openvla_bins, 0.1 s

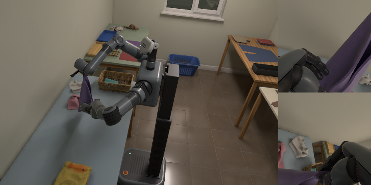R -405 -135 1705, 25 53 81, -53 -63 58, 0, tips 17 43 122, 24 53 126, 6 42 122, -13 47 121. L -395 94 1771, 2 -12 99, 99 11 -1, 37, tips 17 -20 124, 26 -73 125, 6 -73 124, -15 -73 121. Base. Camera 2098, 9 -82 -57

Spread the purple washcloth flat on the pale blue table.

128 128 128 128 128 128 1 128 128 128 128 128 128 128 128 128 128 128 128 127 127 129 128 128 128 97 128 128 128 128 128 128 128 128 128 128 128 128 128 128 128
